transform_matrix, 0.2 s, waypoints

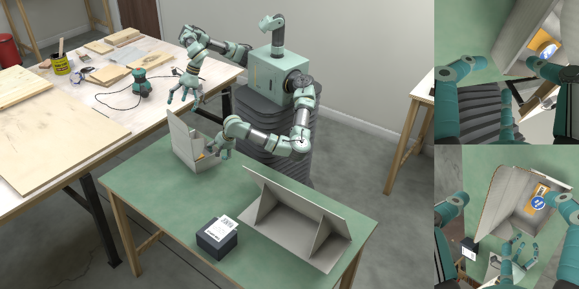R 568 -38 310, 43 -4 -90, -89 14 -43, 111, tips 0 -64 147, 55 32 147, -55 32 147. L 495 135 104, 0 -50 -87, 87 -43 25, 61, tips 0 39 147, 33 -20 146, -33 -20 147. Base. Camera 1279 1291 1236, -44 -65 -62, -81 58 -4
right matrix: -0.144 -0.893 0.427 0.568 -0.989 0.142 -0.036 -0.038 -0.028 -0.427 -0.904 0.310; gripper: 0.111; thumb: 0.000 -0.064 0.147; index: 0.055 0.032 0.147; middle: -0.055 0.032 0.147
left matrix: 0.493 0.870 0.001 0.495 0.753 -0.426 -0.501 0.135 -0.436 0.248 -0.865 0.104; gripper: 0.061; thumb: 0.000 0.039 0.147; index: 0.033 -0.020 0.146; middle: -0.033 -0.020 0.147
base: 0.000 0.000 0.000

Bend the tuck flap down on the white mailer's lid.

right matrix: -0.004 -0.868 0.496 0.602 -1.000 0.004 -0.001 -0.001 -0.001 -0.496 -0.868 0.281; thumb: 0.000 -0.063 0.147
left matrix: 0.492 0.870 0.003 0.505 0.755 -0.425 -0.499 0.132 -0.433 0.248 -0.867 0.094; gripper: 0.062; middle: -0.034 -0.020 0.147
